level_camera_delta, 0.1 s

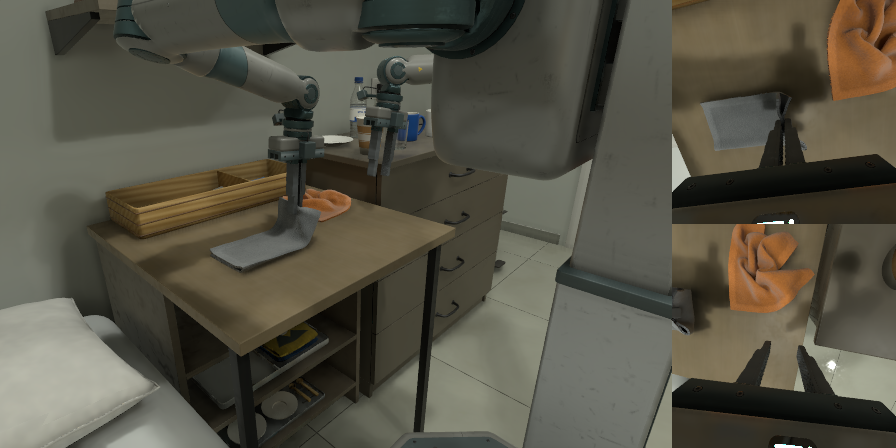R 115 288 1118, -12 98 -12, 68 18 71, 49. L -98 326 931, -7 100 -6, 69 9 72, 5. Base. Camera 1160, 0 37 93, 100 1 0

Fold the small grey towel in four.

R500500500 L478477478506500493501 B500500500
